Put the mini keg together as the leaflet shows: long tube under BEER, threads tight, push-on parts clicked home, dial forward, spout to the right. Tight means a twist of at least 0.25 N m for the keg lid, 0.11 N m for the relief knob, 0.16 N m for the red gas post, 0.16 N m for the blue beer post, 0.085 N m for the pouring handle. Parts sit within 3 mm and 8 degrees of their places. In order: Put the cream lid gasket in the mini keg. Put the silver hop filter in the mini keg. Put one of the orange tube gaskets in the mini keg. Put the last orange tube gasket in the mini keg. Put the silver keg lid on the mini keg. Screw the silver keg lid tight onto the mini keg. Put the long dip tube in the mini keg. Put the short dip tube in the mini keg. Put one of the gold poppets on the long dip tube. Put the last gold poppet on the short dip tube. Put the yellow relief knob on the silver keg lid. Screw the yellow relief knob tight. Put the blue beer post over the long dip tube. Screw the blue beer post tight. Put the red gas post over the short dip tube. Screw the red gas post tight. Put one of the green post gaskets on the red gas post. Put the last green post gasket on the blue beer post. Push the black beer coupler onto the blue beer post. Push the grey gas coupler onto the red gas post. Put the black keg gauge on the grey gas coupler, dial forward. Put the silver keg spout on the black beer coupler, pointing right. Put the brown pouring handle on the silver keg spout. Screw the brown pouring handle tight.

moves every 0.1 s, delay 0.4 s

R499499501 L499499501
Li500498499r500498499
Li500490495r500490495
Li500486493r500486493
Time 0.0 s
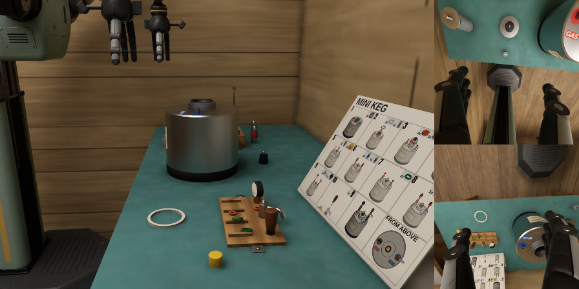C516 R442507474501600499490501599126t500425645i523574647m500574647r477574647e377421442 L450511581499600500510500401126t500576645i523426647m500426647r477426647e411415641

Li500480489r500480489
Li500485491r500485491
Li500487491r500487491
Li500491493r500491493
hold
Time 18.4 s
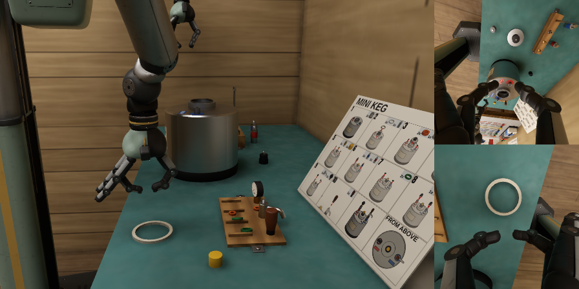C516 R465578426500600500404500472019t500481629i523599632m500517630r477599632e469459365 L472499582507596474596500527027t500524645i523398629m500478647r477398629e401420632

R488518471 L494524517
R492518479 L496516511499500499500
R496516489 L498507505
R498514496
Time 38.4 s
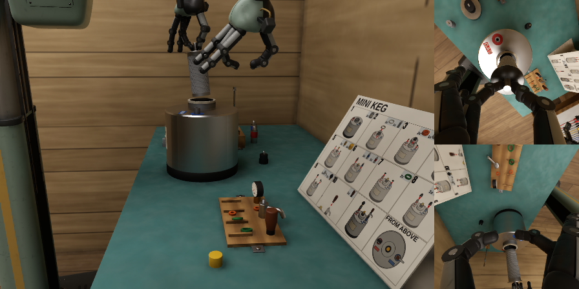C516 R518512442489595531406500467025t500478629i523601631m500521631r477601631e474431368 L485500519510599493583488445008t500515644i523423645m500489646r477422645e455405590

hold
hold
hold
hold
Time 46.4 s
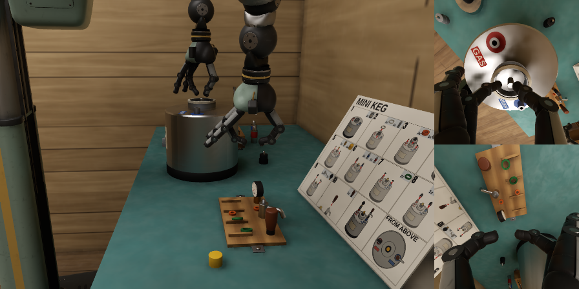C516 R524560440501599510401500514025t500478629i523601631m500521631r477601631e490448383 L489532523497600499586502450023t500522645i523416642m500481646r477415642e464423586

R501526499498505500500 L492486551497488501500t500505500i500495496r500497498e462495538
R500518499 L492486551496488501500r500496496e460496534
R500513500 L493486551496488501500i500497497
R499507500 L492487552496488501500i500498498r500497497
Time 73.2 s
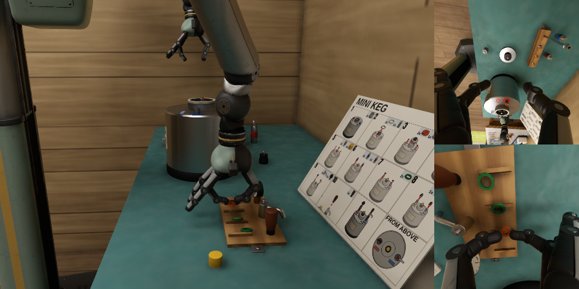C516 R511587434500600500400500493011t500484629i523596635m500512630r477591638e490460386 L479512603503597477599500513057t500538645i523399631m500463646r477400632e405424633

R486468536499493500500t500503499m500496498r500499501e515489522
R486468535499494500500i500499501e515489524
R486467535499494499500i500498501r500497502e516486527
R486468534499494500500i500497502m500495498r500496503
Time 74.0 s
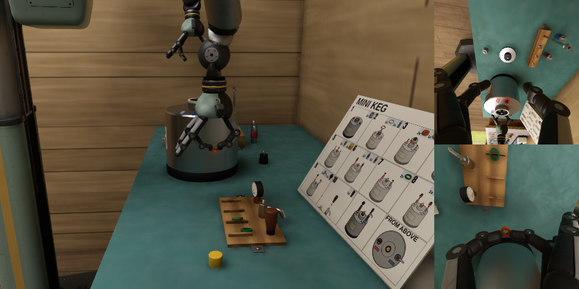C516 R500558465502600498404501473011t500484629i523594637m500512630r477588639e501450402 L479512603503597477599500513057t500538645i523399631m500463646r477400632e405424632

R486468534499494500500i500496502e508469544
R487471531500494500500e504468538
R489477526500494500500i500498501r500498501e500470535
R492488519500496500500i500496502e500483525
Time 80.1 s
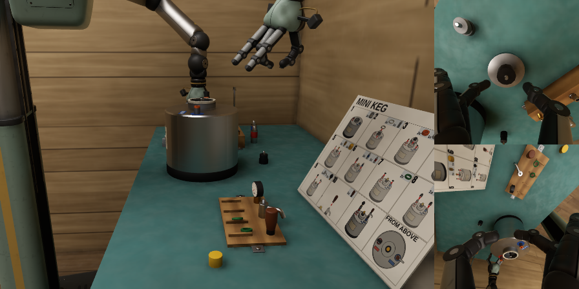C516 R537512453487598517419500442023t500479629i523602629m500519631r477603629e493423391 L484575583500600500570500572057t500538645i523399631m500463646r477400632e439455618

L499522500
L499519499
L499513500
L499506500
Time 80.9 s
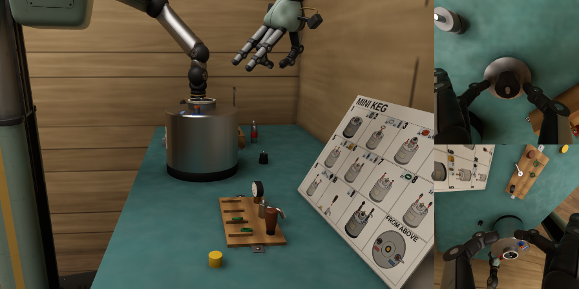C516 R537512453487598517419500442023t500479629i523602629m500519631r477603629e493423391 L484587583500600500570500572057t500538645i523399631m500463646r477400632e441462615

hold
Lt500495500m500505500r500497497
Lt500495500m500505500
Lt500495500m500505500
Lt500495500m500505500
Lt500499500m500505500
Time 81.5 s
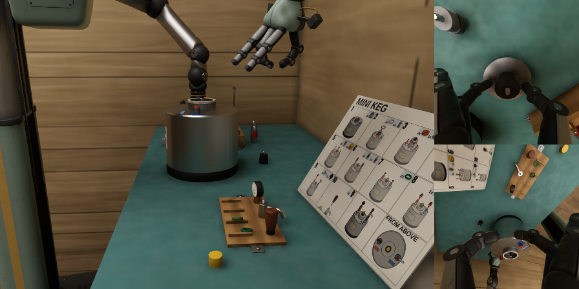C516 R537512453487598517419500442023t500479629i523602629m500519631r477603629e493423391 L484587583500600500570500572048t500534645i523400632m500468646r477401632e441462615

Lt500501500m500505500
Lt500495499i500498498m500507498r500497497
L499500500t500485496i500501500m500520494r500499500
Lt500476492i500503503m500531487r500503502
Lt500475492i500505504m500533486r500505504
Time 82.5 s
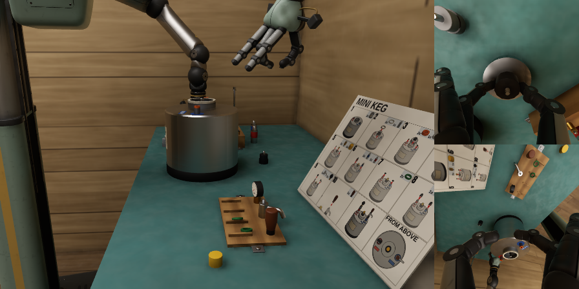C516 R537512453487598517419500442023t500479629i523602629m500519631r477603629e493423391 L484587583500600500570500572037t500529644i523406636m500475646r477405636e441462615

L499498500i500505503r500505503
L499493500
L499487500i500503502r500504502e502491501
L499484500i500503501
L499484500
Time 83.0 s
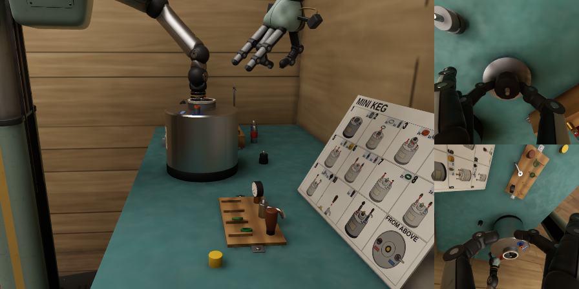C516 R537512453487598517419500442023t500479629i523602629m500519631r477603629e493423391 L484587583500600500570500572037t500529644i523413641m500475646r477414642e441462615

L499490500r500503501
Li500503502
Li500505502r500503501
Li500504502r500503501
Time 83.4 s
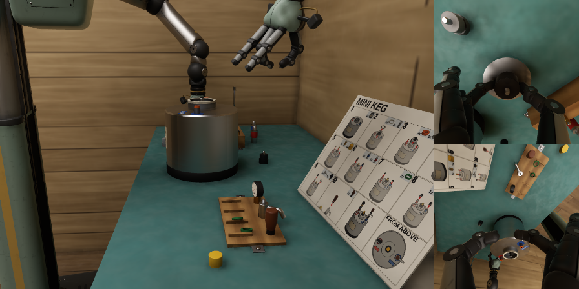C516 R537512453487598517419500442023t500479629i523602629m500519631r477603629e493423391 L484581583500600500570500572037t500529644i523417643m500475646r477417643e441458617

L499497500
L499491500
L499482499
L499469499
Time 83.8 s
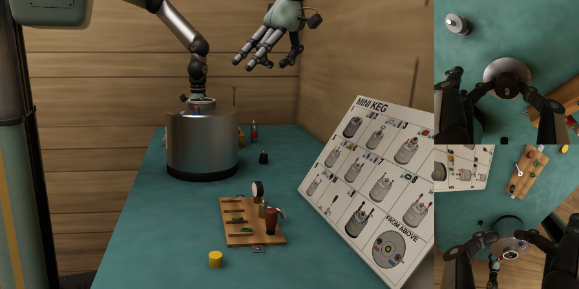C516 R537512453487598517419500442023t500479629i523602629m500519631r477603629e493423391 L484581583500600500570500572037t500529644i523422645m500475646r477421645e441458617

L499456499
L499450495
L500448489e500472502
L501450483500497501500e504473498
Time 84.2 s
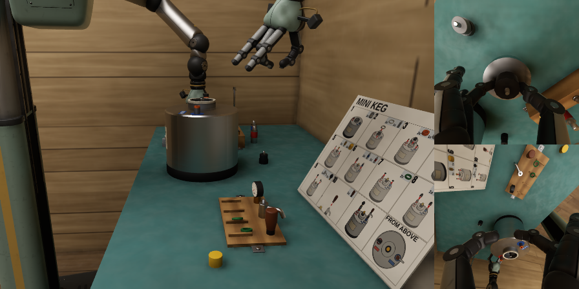C516 R537512453487598517419500442023t500479629i523602629m500519631r477603629e493423391 L484571583500600500570500572037t500529644i523422645m500475646r477422645e439453619

L502452477500494501500e508477494
L501456472500493500500e511481490
L502459467500494500500e515481487
L502463462500494500500e520480482
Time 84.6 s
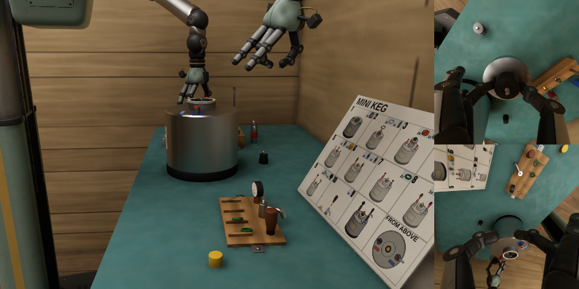C516 R537512453487598517419500442023t500479629i523602629m500519631r477603629e493422391 L484549577500600500567500574037t500529644i523422645m500475646r477422645e437441621

L503467458500493500500e524473476
L503473455500493501500e526476472
L503477452499493501500e527478466
L503483451499493500500e526479463
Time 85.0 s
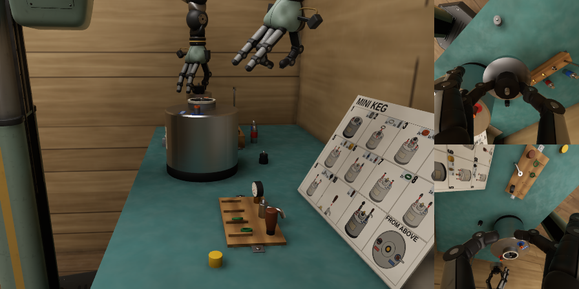C516 R537512453487598517419500442023t500479629i523602629m500519631r477603629e493422391 L486533564501600500561499579037t500529644i523422645m500475646r477422645e443432616

L503488450500493500500e527488461
L503490449500493500500e526496460
L503491450499494500500e523499460
L502493458499494500500e517497465
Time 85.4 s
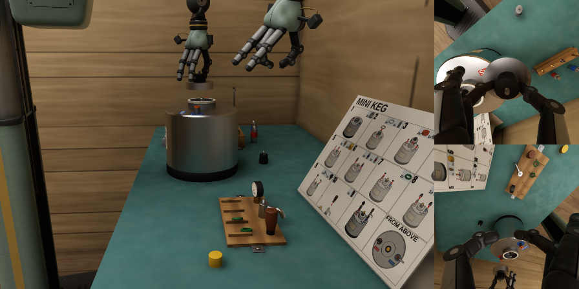C516 R537512453487598517419500442023t500479629i523602629m500519631r477603629e493422391 L487524544500600500552500586037t500529644i523422645m500475646r477422645e454422602

L501497467499495500500e512491468
L501505478499497499500e509497476
L500512489e507506487
L499514497
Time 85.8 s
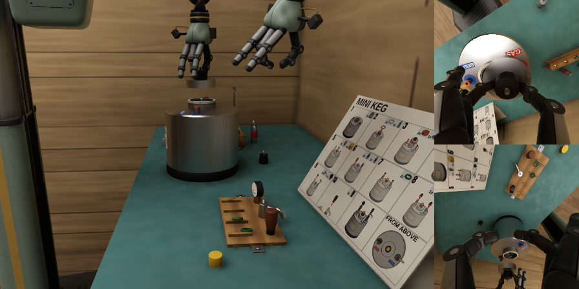C516 R537512452487598517419500442023t500479629i523602629m500519631r477603629e493423391 L489521522499600501543500590037t500529644i523422645m500475646r477422645e464420585

L499511501
L498507501500500500500
hold
hold
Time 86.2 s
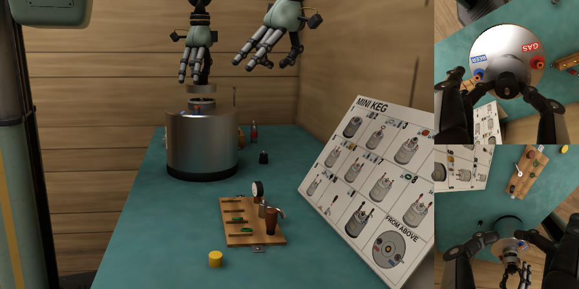C516 R537512452487598517419500442023t500479629i523602629m500519631r477603629e493422391 L490525515500600500540500592037t500529644i523422645m500475646r477422645e467420578

hold
hold
hold
hold
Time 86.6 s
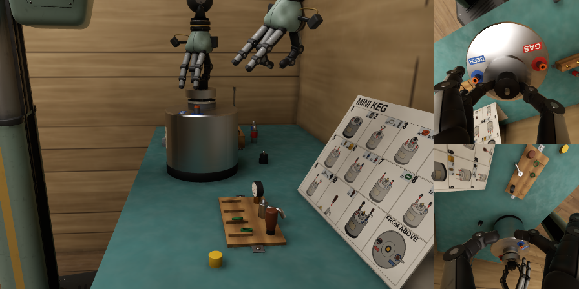C516 R537512452487598517419500442023t500479629i523602629m500519631r477603629e493422391 L490527515500600500540500592037t500529644i523422645m500475646r477422645e468422577

hold
L499498502
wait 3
L499502501
L500505502
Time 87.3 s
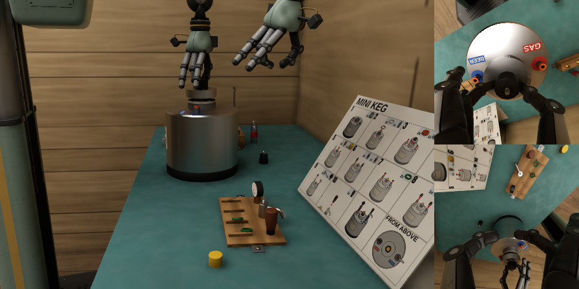C516 R537512452487598517419500442023t500479629i523602629m500519631r477603629e493422391 L490527516500600500540500592037t500529644i523422645m500475646r477422645e467422578

L500506501
L499505501
L498504501
L498503501
L498503501
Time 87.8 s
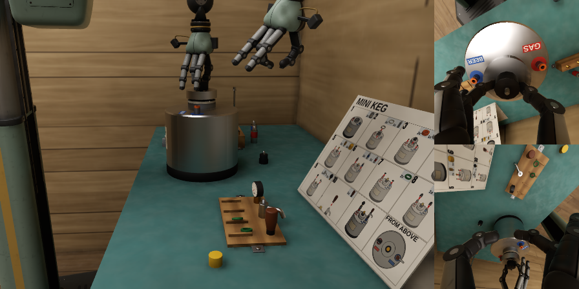C516 R537512452487598517419500442023t500479629i523602629m500519631r477603629e493422391 L490529516500600500540500592037t500529644i523422645m500475646r477422645e468423578

hold
hold
L497499500
L497496500
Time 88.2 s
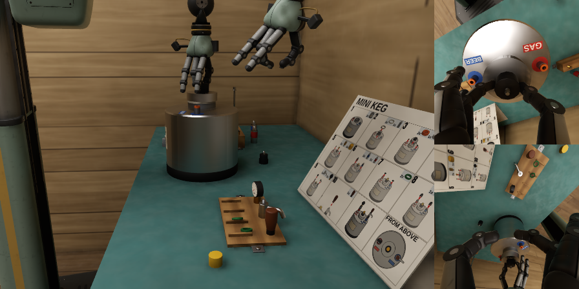C516 R537512452487598517419500442023t500479629i523602629m500519631r477603629e493422391 L491530516500600500540500592037t500529645i523422645m500475646r477422645e468424578

L498494501
L498493501
L498494501
hold
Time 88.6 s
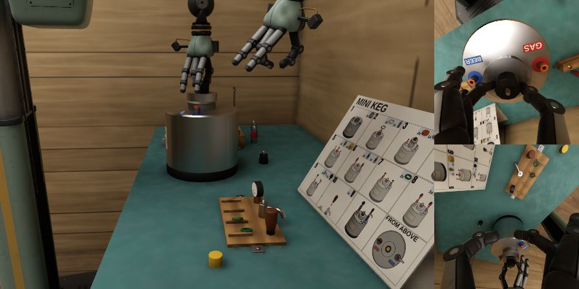C516 R537512452487598517419500442023t500479629i523602629m500519631r477603629e493422391 L490530516500600500540500592037t500529645i523422645m500475646r477422645e468424578

hold
hold
hold
hold
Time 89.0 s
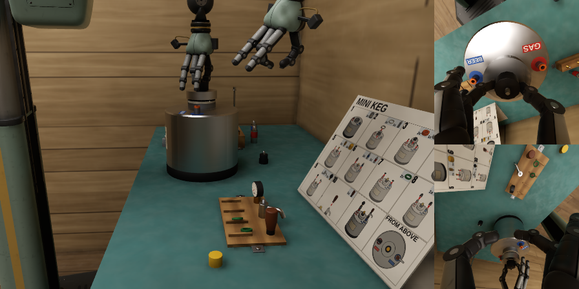C516 R537512452487598517419500442023t500479629i523602629m500519631r477603629e493422391 L490528516500600500540500592037t500529645i523422645m500475646r477422645e468423578

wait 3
L499502499501500500500
L499505498
L498506499501500500500
L498505500
L499502501
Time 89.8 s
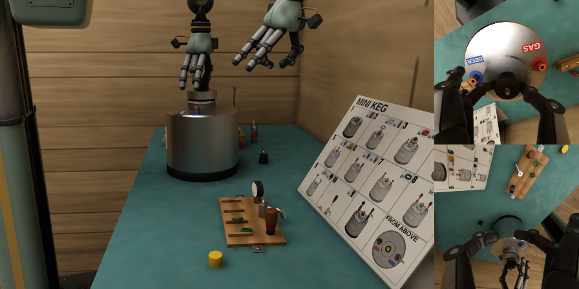C516 R537512453487598517419500442023t500479629i523602629m500519631r477603629e493422391 L490529516500600501540499592037t500529645i523422645m500475646r477422645e468423577

hold
hold
hold
L499501501
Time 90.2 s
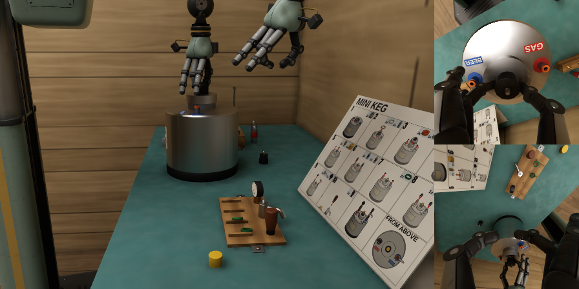C516 R537512452487598517419500442023t500479629i523602629m500519631r477603629e493422391 L490531516499600502540499592037t500529645i523422645m500475646r477422645e469425576

L499504501
L498505500
L498504500500504500500
L498502501499522500500e499495499
L498501501499541500500
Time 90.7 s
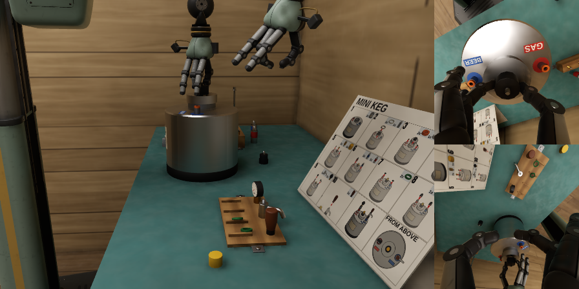C516 R537512452487598517419500442023t500479629i523602629m500519631r477603629e493422391 L490533516500600502540499592037t500529645i523422645m500475646r477422645e469425576

L498501501499550500500
L499501501500552500500e499487494
L499501501500552500500
L499501501500552500500
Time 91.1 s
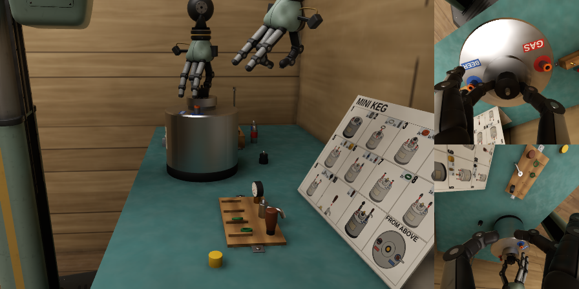C516 R537512452487598517419500442023t500479629i523602629m500519631r477603629e493423391 L490534516500600501567499574037t500529645i523422645m500475646r477422645e469424575

L499501501500552500500e499488490
L499501501501552500500
L499501501501552500500
L499501501500552500500
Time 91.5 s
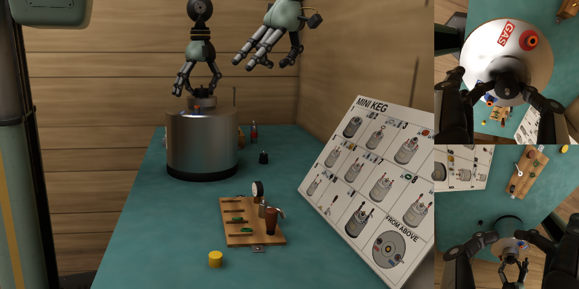C516 R537512452487598517419500442023t500479629i523602629m500519631r477603629e493423391 L490534516500600500600500505037t500529644i523422645m500475646r477422645e468418573

L499501501500552500500e498488487
R499499501 L500501501500552500500
L500501501501552500500e500497494
L500501500501552500500
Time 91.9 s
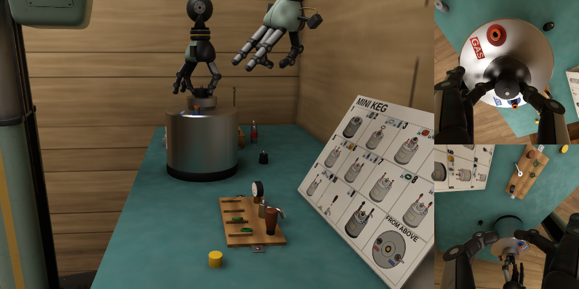C516 R537512452487598517419500442023t500479629i523602629m500519631r477603629e493423391 L490534516500600500581500441037t500529644i523422645m500475646r477422645e467412568

L500501500500552500500e502504499
L500501500500551500500
L500501500500552500500e502505500
L500500500501552500500
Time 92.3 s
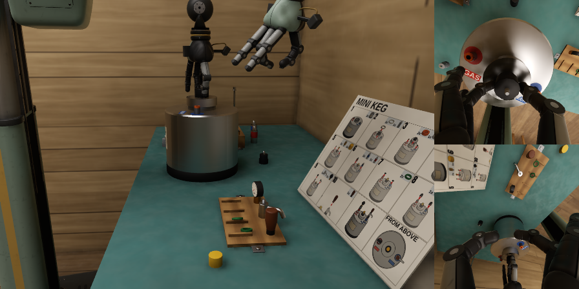C516 R537512452487598517419500442023t500479629i523602629m500519631r477603629e493423391 L490534516500600500515500401037t500529644i523422645m500474646r477422645e466408565

L500501500500552500500
L500501500500549500500
L499500500500530499500
L499500500500511499500
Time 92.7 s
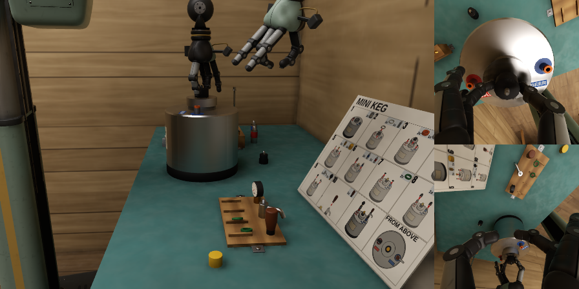C516 R537512453487598517419500442023t500479629i523602629m500519631r477603629e493423391 L490534516500600500434500425037t500529644i523422645m500474646r477422645e466408565

hold
L499501500500500500500
Lt500482495i500501500m500527490
Lt500494499i500501500m500510498
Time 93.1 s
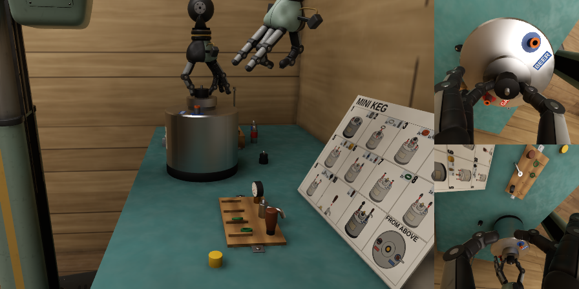C516 R537512452487598517419500442023t500479629i523602629m500519631r477603629e493423391 L490534516500600500407500463037t500529644i523422645m500474646r477422645e466405562

Lt500501500i500499500m500500501
Li500499500m500499500
Lt500501500
L499501500
Lt500503500m500498500
Lt500503500m500497500
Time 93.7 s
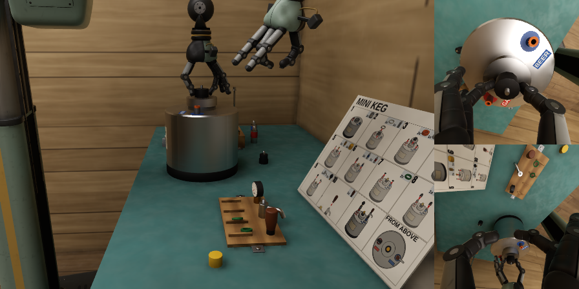C516 R537512452487598517419500442023t500479629i523602629m500519631r477603629e493422391 L490534516500600500407500463040t500531645i523421645m500473647r477422645e466405561

Lt500503500
Li500495497m500497500r500494497
L499499501500496500500t500501500i500487492r500487493
L499499501500478500500i500483489r500486492
L498499501500460500500i500484490r500487492
L498500501499451500500i500488491r500489493
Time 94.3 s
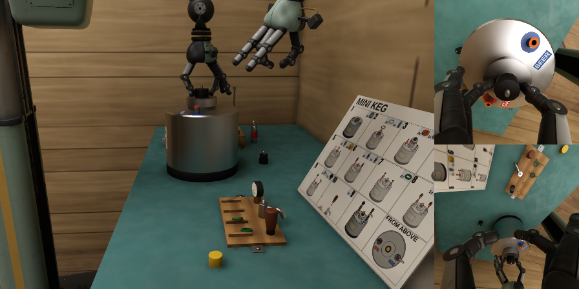C516 R537512452487598517419500442023t500479629i523602629m500519631r477603629e493422391 L491534516500600500407500463046t500534645i523421645m500470646r477422645e466406561

L498500501499449499500i500493494r500491494
L498499501500450499500i500497497r500493494
L498499501500449500500i500496496
L499499500500449500500i500496496e503514507
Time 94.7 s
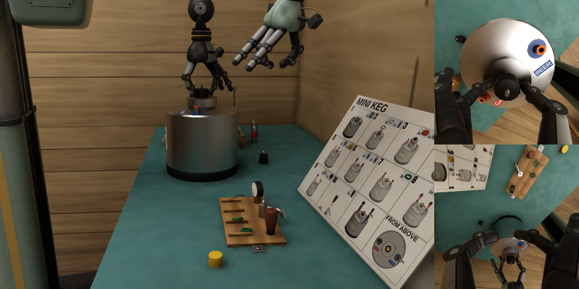C516 R537512452487598517419500442023t500479629i523602629m500519631r477603629e493422391 L490534516500600500430500428048t500534645i523403634m500468646r477407636e467410566

L499499500500449500500r500498498
L498499501500449500500r500498498
L497500501499449500500e501512508
L498500500499450499500
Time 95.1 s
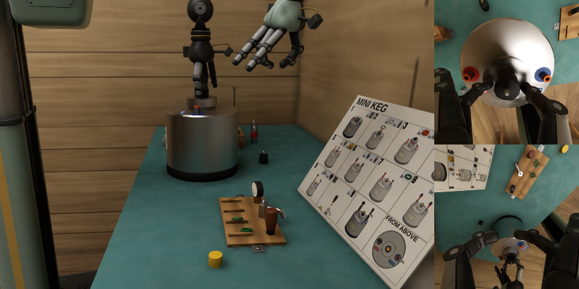C516 R537512452487598517419500442023t500479629i523602629m500519631r477603629e493422391 L490534516500600500501500400048t500534645i523402633m500468646r477401632e468416571

L498499500500449500500i500496496r500498498
L498499500500449500500
L499499500500449500500
L499500500500449500500r500496497e501511505
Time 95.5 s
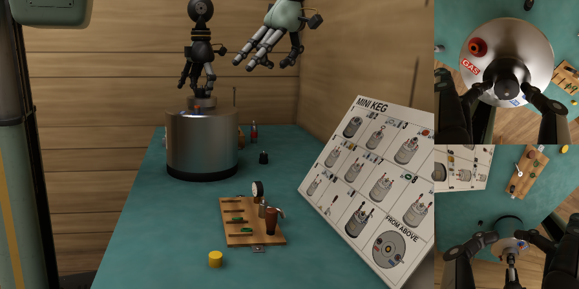C516 R537512452487598517419500442023t500479629i523602629m500519631r477603629e493423391 L490534516500600500578500437048t500534645i523402633m500468646r477403634e468421575

L499500501500449500500i500496496
L499499501500449500500
L499499500500448500500r500496496
L499499500500449499500r500496496e501505499
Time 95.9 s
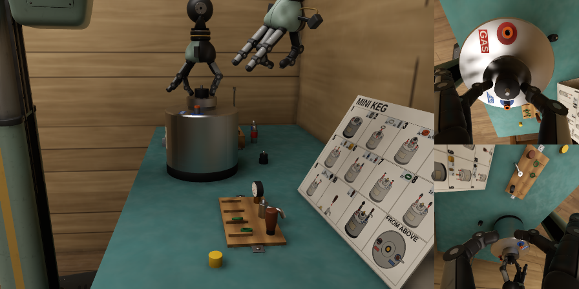C516 R537512452487598517419500442023t500479629i523602629m500519631r477603629e493423391 L490534516500600500600500500048t500534645i523402634m500468646r477405635e469427577

L499499500500449499500e500496499
L499499500499450500500i500496497
L498499501499450500500e500499499
L499499501500448500500
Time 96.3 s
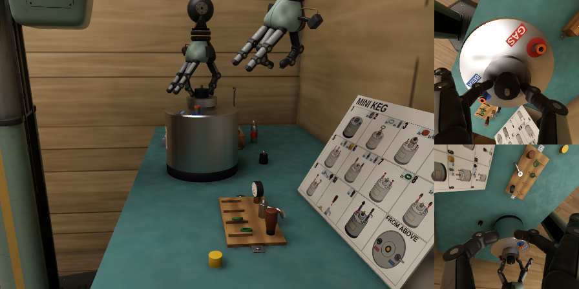C516 R537512452487598517419500442023t500479629i523602629m500519631r477603629e493423391 L490534516500600500570500571048t500534645i523403634m500468646r477401632e469431579

L499499501500449500500i500496496e501505499
L499500501499449500500e500499499
L499499501499450499500t500499500m500502500e500499499
L498499501500449500500t500495500m500505500e500502501
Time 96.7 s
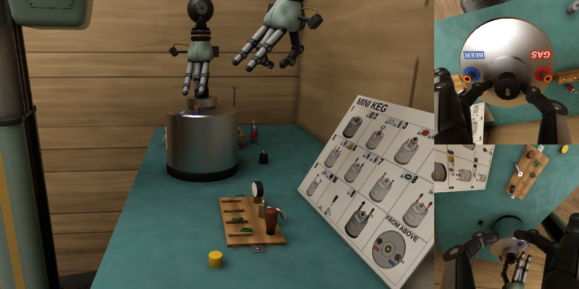C516 R537512452487598517419500442023t500479629i523602629m500519631r477603629e493423391 L490534516500600500501500600048t500534645i523401632m500468646r477401633e469431579

L498500501500452500500e500497499
L499499501500470500500m500505500
Lt500499500m500505500
Lt500497500i500496497m500505499r500497497
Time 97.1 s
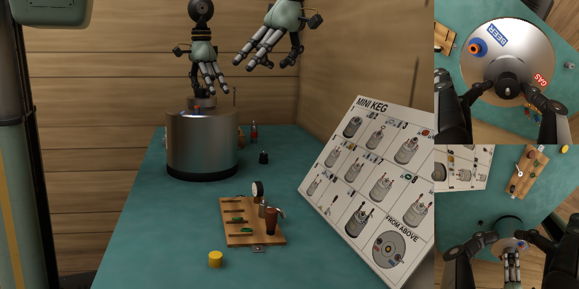C516 R537512452487598517419500442023t500479629i523602629m500519631r477603629e493423391 L490534516500600500423500564046t500533645i523401633m500470646r477401633e469431579

L499499501500504500500t500491498i500499499m500514496r500499499
L499499500500522500500t500485496i500503502m500521493r500502502
L498499500500541500500t500485496i500506505m500522493r500505504e500489497
L498499500500549499500t500484495i500506505m500523492r500505504
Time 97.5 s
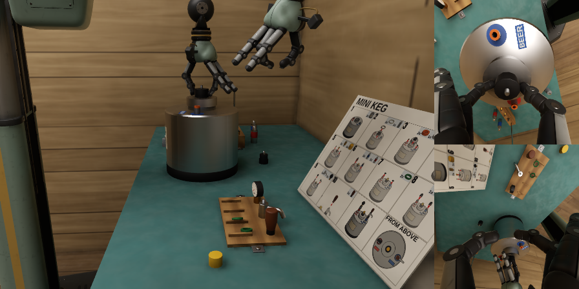C516 R537512452487598517419500442023t500479629i523602629m500519631r477603629e493423391 L490534516500600501409499542041t500531645i523401633m500473647r477401633e469431578

L498499500500551500500t500484496i500506505r500506504
L498499500500552500500i500506504
L498499500500551500500r500503502
L498499501500551500500i500503502r500505503
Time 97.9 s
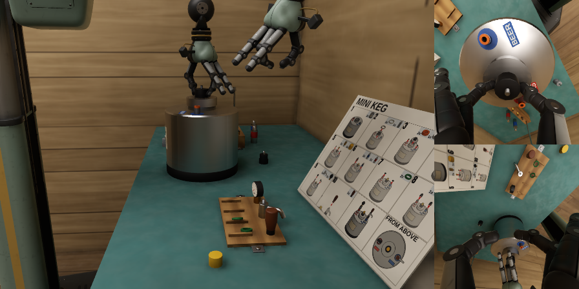C516 R537512452487598517419500442023t500479629i523602629m500519631r477603629e493422391 L490534516500600500442500581038t500530645i523404635m500474646r477406636e469427577

L498499501500551500500i500505503r500505503
L498499501501551500500
L498499501501551500500i500503502r500503502e499486490
L498499501500551500500i500503501r500503502
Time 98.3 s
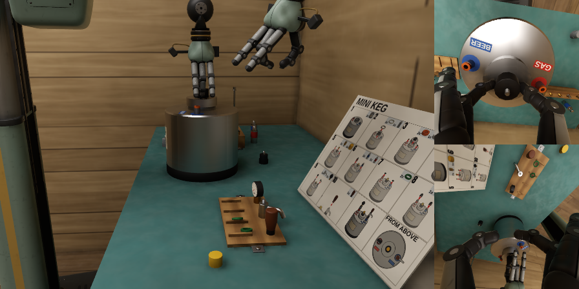C516 R537512452487598517419500442023t500479629i523602629m500519631r477603629e493423391 L490534516500600500516500599037t500529645i523410639m500474646r477411640e469423575

L499499501500551500500
L499499501500551500500r500501500e499487489
L499499501500551500500i500504502r500499499
L499499501500551500500
